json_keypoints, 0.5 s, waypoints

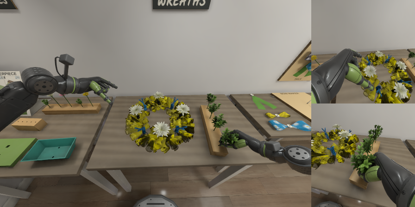R 356 -325 69, 11 58 -81, 99 -7 8, 0, tips 21 42 123, 18 56 124, 6 44 75, -10 40 66, -22 39 60. L 491 195 268, 6 -70 -71, -100 -9 0, 72, tips 15 12 123, 15 -105 124, 6 -43 75, -10 -40 66, -21 -39 59. Base. Camera 105 -1 545, 75 0 -66, 0 -100 0
{"right": {"points": [342.9, -395.2, 165.4, 345.6, -324.4, 68.0, 365.5, -325.8, 69.6], "thumb": [21.2, 41.7, 123.1], "index": [18.4, 56.1, 123.9], "middle": [6.4, 43.5, 74.8], "ring": [-10.0, 39.8, 66.4], "little": [-21.6, 39.2, 60.0]}, "left": {"points": [483.9, 279.4, 353.0, 445.9, 190.8, 268.1, 537.0, 199.4, 267.7], "thumb": [15.1, 12.3, 123.0], "index": [14.9, -105.3, 123.7], "middle": [6.3, -43.2, 74.5], "ring": [-9.9, -40.2, 66.1], "little": [-21.2, -39.2, 59.4]}, "base": [0.0, 0.0, 0.000]}

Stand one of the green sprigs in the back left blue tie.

{"right": {"points": [342.7, -395.6, 174.9, 345.4, -324.9, 77.5, 365.3, -326.3, 79.1], "thumb": [21.6, 45.8, 121.5], "index": [18.8, 51.8, 122.5], "middle": [6.3, 44.3, 74.3], "ring": [-10.0, 39.7, 66.3], "little": [-21.4, 39.2, 60.0]}, "left": {"points": [484.0, 279.3, 352.9, 445.8, 190.7, 268.1, 537.3, 199.3, 267.7], "thumb": [15.0, 11.9, 123.1], "index": [14.8, -105.6, 124.2], "middle": [6.3, -43.2, 74.4], "ring": [-9.9, -40.2, 66.5], "little": [-21.6, -39.2, 59.5]}, "base": [0.1, 0.0, 0.000]}
